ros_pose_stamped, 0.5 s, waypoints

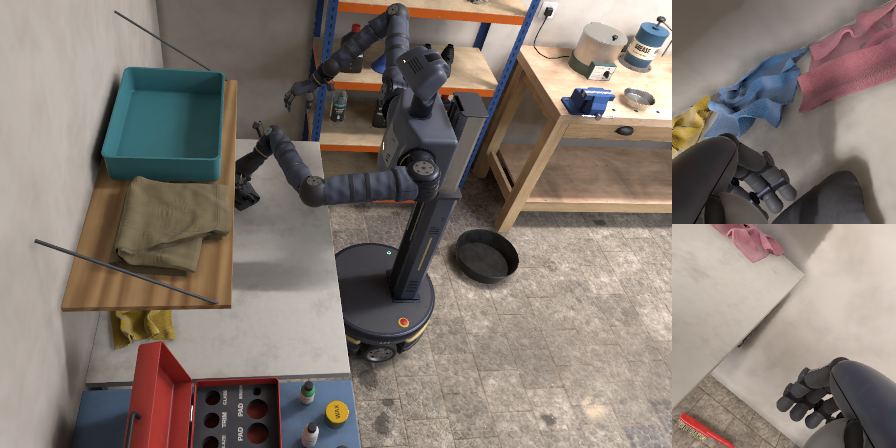R 395 -441 895, 9 1 -100, 99 10 9, 55, tips 15 12 124, 21 82 125, 4 82 125, -13 82 122, -27 84 109. L 618 -13 876, 6 2 -100, -89 -44 -7, 22, tips 15 -30 124, 21 -68 126, 4 -65 125, -12 -61 121, -28 -64 109. Base. Camera 598 1382 2204, -17 -66 -73, -99 10 13
right_pose: {position: {x: 0.3947, y: -0.4411, z: 0.8948}, orientation: {x: 0.670, y: 0.741, z: 0.033, w: 0.029}}
right_gripper: {position: 0.0550}
right_thumb: {thumb_x: 0.0151, thumb_y: 0.0117, thumb_z: 0.1245}
right_index: {index_x: 0.0207, index_y: 0.0817, index_z: 0.1253}
right_middle: {middle_x: 0.0039, middle_y: 0.0817, middle_z: 0.1254}
right_ring: {ring_x: -0.0125, ring_y: 0.0821, ring_z: 0.1216}
right_little: {little_x: -0.0274, little_y: 0.0844, little_z: 0.1093}
left_pose: {position: {x: 0.6178, y: -0.0128, z: 0.8764}, orientation: {x: -0.849, y: 0.527, z: -0.019, w: 0.027}}
left_gripper: {position: 0.0219}
left_thumb: {thumb_x: 0.0148, thumb_y: -0.0296, thumb_z: 0.1243}
left_index: {index_x: 0.0209, index_y: -0.0679, index_z: 0.1256}
left_middle: {middle_x: 0.0039, middle_y: -0.0652, middle_z: 0.1253}
left_ring: {ring_x: -0.0121, ring_y: -0.0613, ring_z: 0.1214}
left_little: {little_x: -0.0279, little_y: -0.0639, little_z: 0.1094}
base: {forward: 0.0000, left: 0.0000, turn_left: 0.000}

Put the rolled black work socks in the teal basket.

right_pose: {position: {x: 0.3946, y: -0.4412, z: 0.8948}, orientation: {x: 0.670, y: 0.741, z: 0.033, w: 0.029}}
right_thumb: {thumb_x: 0.0151, thumb_y: 0.0119, thumb_z: 0.1245}
right_index: {index_x: 0.0208, index_y: 0.0819, index_z: 0.1256}
right_middle: {middle_x: 0.0039, middle_y: 0.0825, middle_z: 0.1255}
right_ring: {ring_x: -0.0127, ring_y: 0.0817, ring_z: 0.1216}
right_little: {little_x: -0.0272, little_y: 0.0838, little_z: 0.1092}
left_pose: {position: {x: 0.6041, y: -0.0200, z: 0.8949}, orientation: {x: -0.845, y: 0.524, z: -0.056, w: 0.089}}
left_gripper: {position: 0.0294}
left_thumb: {thumb_x: 0.0148, thumb_y: -0.0246, thumb_z: 0.1243}
left_index: {index_x: 0.0209, index_y: -0.0689, index_z: 0.1256}
left_middle: {middle_x: 0.0039, middle_y: -0.0692, middle_z: 0.1253}
left_ring: {ring_x: -0.0121, ring_y: -0.0702, ring_z: 0.1214}
left_little: {little_x: -0.0279, little_y: -0.0719, little_z: 0.1094}
